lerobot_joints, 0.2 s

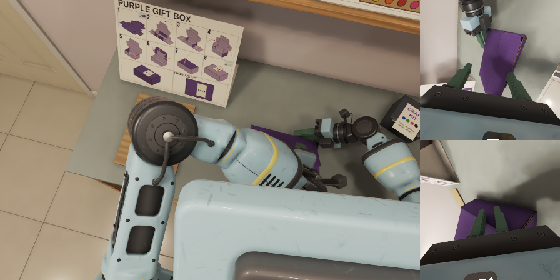R joints 90 19 -90 47 133 -59 8, 608 -55 61, -5 76 -65, -6 -65 -76, 20. L joints 140 7 -117 116 72 -64 24, 458 -17 235, 54 -6 -84, -84 -1 -55, 79. Torso joints 453. Base. Camera 214 151 977, 31 8 -95, 27 -96 0
{"right_j1.pos": 90.3, "right_j2.pos": 18.7, "right_j3.pos": -89.9, "right_j4.pos": 46.6, "right_j5.pos": 133.2, "right_j6.pos": -59.0, "right_j7.pos": 7.8, "right_grip.pos": 18, "left_j1.pos": 140.5, "left_j2.pos": 6.6, "left_j3.pos": -117.4, "left_j4.pos": 115.6, "left_j5.pos": 72.3, "left_j6.pos": -63.5, "left_j7.pos": 24.2, "left_grip.pos": 72, "t1.pos": 452.9, "forward.pos": 0.0, "left.pos": 0.0, "turn_left.pos": 0.0}

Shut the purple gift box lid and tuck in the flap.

{"right_j1.pos": 90.3, "right_j2.pos": 18.6, "right_j3.pos": -89.9, "right_j4.pos": 46.6, "right_j5.pos": 133.4, "right_j6.pos": -59.7, "right_j7.pos": 7.9, "right_grip.pos": 18, "left_j1.pos": 138.2, "left_j2.pos": 5.0, "left_j3.pos": -119.5, "left_j4.pos": 116.4, "left_j5.pos": 66.1, "left_j6.pos": -64.0, "left_j7.pos": 29.2, "left_grip.pos": 71, "t1.pos": 452.5, "forward.pos": 0.0, "left.pos": 0.0, "turn_left.pos": 0.0}
